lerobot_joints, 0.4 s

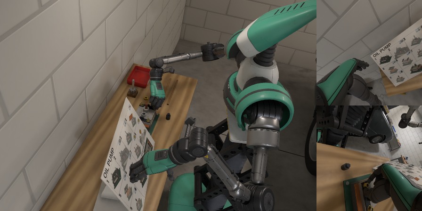R joints 33 47 -44 101 91 -76 -95, 406 -132 85, 26 16 -95, -53 85 0, 6, tips 15 31 123, 16 60 125, 6 44 72, -10 40 63, -21 39 57. L joints 2 57 41 118 66 -101 4, 373 466 342, 0 0 -100, -100 0 0, 96, tips 15 12 123, 21 -106 124, 4 -106 125, -13 -107 122, -28 -104 102. Torso joints 370. Base. Camera 390 1023 1132, 0 -74 -67, -99 -9 11
{"right_j1.pos": 32.9, "right_j2.pos": 47.3, "right_j3.pos": -43.6, "right_j4.pos": 101.2, "right_j5.pos": 91.2, "right_j6.pos": -75.9, "right_j7.pos": -94.7, "right_grip.pos": 6, "right_thumb_x.pos": 14.5, "right_thumb_y.pos": 31.4, "right_thumb_z.pos": 123.2, "right_index_x.pos": 15.8, "right_index_y.pos": 60.4, "right_index_z.pos": 124.7, "right_middle_x.pos": 6.4, "right_middle_y.pos": 43.9, "right_middle_z.pos": 71.9, "right_ring_x.pos": -10.0, "right_ring_y.pos": 40.2, "right_ring_z.pos": 63.1, "right_little_x.pos": -21.4, "right_little_y.pos": 39.0, "right_little_z.pos": 57.1, "left_j1.pos": 1.7, "left_j2.pos": 56.6, "left_j3.pos": 41.1, "left_j4.pos": 117.7, "left_j5.pos": 66.2, "left_j6.pos": -101.2, "left_j7.pos": 3.9, "left_grip.pos": 100, "left_thumb_x.pos": 15.0, "left_thumb_y.pos": 12.0, "left_thumb_z.pos": 123.1, "left_index_x.pos": 21.1, "left_index_y.pos": -105.6, "left_index_z.pos": 124.2, "left_middle_x.pos": 4.0, "left_middle_y.pos": -106.2, "left_middle_z.pos": 125.3, "left_ring_x.pos": -12.6, "left_ring_y.pos": -106.9, "left_ring_z.pos": 121.5, "left_little_x.pos": -28.1, "left_little_y.pos": -104.4, "left_little_z.pos": 102.2, "t1.pos": 369.7, "forward.pos": 0.0, "left.pos": 0.0, "turn_left.pos": 0.0}

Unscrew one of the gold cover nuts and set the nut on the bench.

{"right_j1.pos": 15.1, "right_j2.pos": 51.0, "right_j3.pos": -35.7, "right_j4.pos": 121.4, "right_j5.pos": 51.3, "right_j6.pos": -56.1, "right_j7.pos": -31.1, "right_grip.pos": 8, "right_thumb_x.pos": 13.5, "right_thumb_y.pos": 29.9, "right_thumb_z.pos": 124.3, "right_index_x.pos": 14.8, "right_index_y.pos": 62.3, "right_index_z.pos": 125.6, "right_middle_x.pos": 6.4, "right_middle_y.pos": 43.9, "right_middle_z.pos": 74.0, "right_ring_x.pos": -10.0, "right_ring_y.pos": 40.2, "right_ring_z.pos": 66.1, "right_little_x.pos": -21.4, "right_little_y.pos": 39.0, "right_little_z.pos": 60.1, "left_j1.pos": 1.7, "left_j2.pos": 56.6, "left_j3.pos": 41.0, "left_j4.pos": 117.6, "left_j5.pos": 66.2, "left_j6.pos": -101.1, "left_j7.pos": 3.9, "left_grip.pos": 100, "left_thumb_x.pos": 15.0, "left_thumb_y.pos": 12.0, "left_thumb_z.pos": 123.1, "left_index_x.pos": 21.1, "left_index_y.pos": -105.6, "left_index_z.pos": 124.2, "left_middle_x.pos": 4.0, "left_middle_y.pos": -106.2, "left_middle_z.pos": 125.3, "left_ring_x.pos": -12.6, "left_ring_y.pos": -106.9, "left_ring_z.pos": 121.5, "left_little_x.pos": -28.2, "left_little_y.pos": -104.4, "left_little_z.pos": 102.2, "t1.pos": 369.9, "forward.pos": 0.0, "left.pos": -0.1, "turn_left.pos": 0.0}
